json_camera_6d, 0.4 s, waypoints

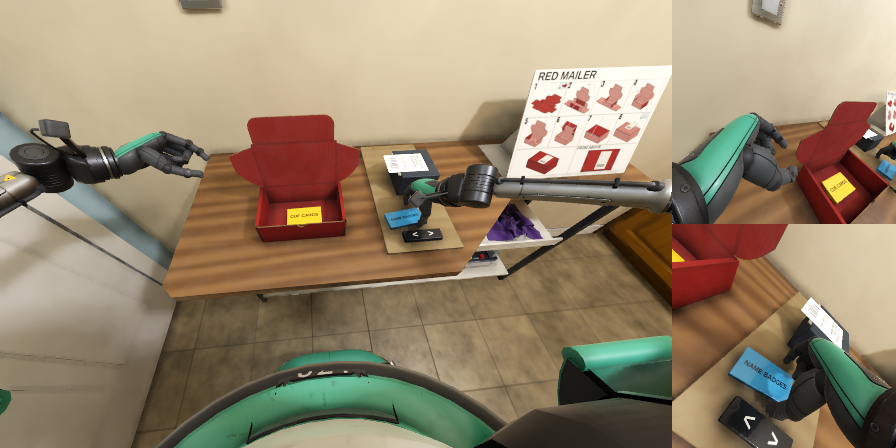R 211 -32 614, -1 58 81, -25 -79 56, 43, tips 15 7 124, 15 87 126, 6 43 74, -10 40 66, -21 39 60. L -305 -134 501, 81 28 52, -3 90 -44, 18, tips 15 -23 125, 15 -70 126, 6 -44 75, -10 -40 66, -22 -39 59. Base. Head -6 49. Camera 1327, 1 -58 -81
{"right": {"position": [0.211, -0.032, 0.614], "rotation": [-0.968, 0.200, -0.151, -0.251, -0.787, 0.564], "gripper": 0.043, "thumb": [0.015, 0.007, 0.124], "index": [0.015, 0.087, 0.126], "middle": [0.006, 0.043, 0.074], "ring": [-0.010, 0.040, 0.066], "little": [-0.021, 0.039, 0.060]}, "left": {"position": [-0.305, -0.134, 0.501], "rotation": [0.589, -0.340, -0.733, -0.029, 0.898, -0.439], "gripper": 0.018, "thumb": [0.015, -0.023, 0.125], "index": [0.015, -0.070, 0.126], "middle": [0.006, -0.044, 0.075], "ring": [-0.010, -0.040, 0.066], "little": [-0.022, -0.039, 0.059]}, "base": [0.000, 0.000, 0.000], "head": [-0.098, 0.861]}

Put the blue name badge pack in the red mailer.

{"right": {"position": [0.210, -0.030, 0.616], "rotation": [-0.968, 0.200, -0.151, -0.251, -0.788, 0.562], "gripper": 0.040, "thumb": [0.015, 0.012, 0.124], "index": [0.015, 0.083, 0.126], "middle": [0.006, 0.043, 0.074], "ring": [-0.010, 0.040, 0.066], "little": [-0.021, 0.039, 0.060]}, "left": {"position": [-0.305, -0.134, 0.501], "rotation": [0.589, -0.340, -0.733, -0.029, 0.898, -0.439], "gripper": 0.018, "thumb": [0.015, -0.024, 0.124], "index": [0.015, -0.070, 0.126], "middle": [0.006, -0.044, 0.075], "ring": [-0.010, -0.040, 0.066], "little": [-0.021, -0.039, 0.059]}, "base": [0.000, 0.000, 0.000], "head": [-0.098, 0.861]}
